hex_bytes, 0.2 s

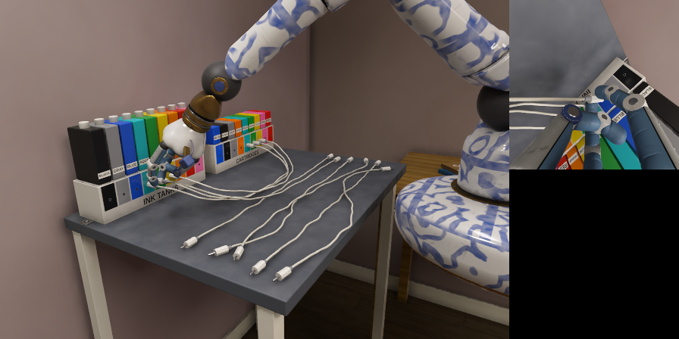R -209 256 747, -58 80 16, -77 -60 22, 19, tips 0 28 103, 12 3 148, -12 3 148. Base. Camera 352, -1 31 95, 100 4 0

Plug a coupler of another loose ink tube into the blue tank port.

7818818D68456F1970F85800800800800800800800800800800800800
